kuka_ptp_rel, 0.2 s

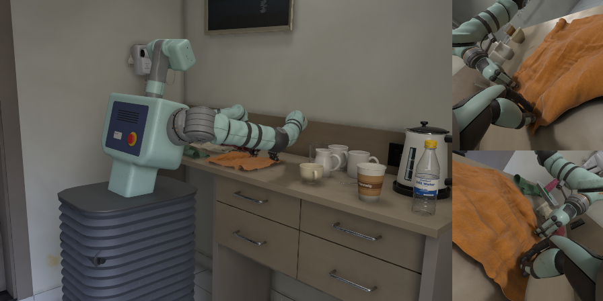R joints 82 36 -42 55 124 -96 -36, 649 -107 853, 6 1 -100, -4 100 0, 0, tips 14 44 102, 18 53 105, 4 37 105. L joints 86 32 -52 59 120 -83 -28, 636 23 853, 5 0 -100, -3 100 0, 0, tips 13 -39 104, 17 -52 105, 3 -45 106. Torso joints 152. Base. Camera -781 -1291 1259, 68 71 -20, 73 -69 2

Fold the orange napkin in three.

R: PTP_REL {A1 0.08, A2 -0.09, A3 -0.04, A4 0.05, A5 -0.06, A6 0.05, A7 0.14}
L: PTP_REL {A1 -0.02, A2 0.06, A3 -0.05, A4 0.33, A5 -0.08, A6 0.09, A7 0.25}
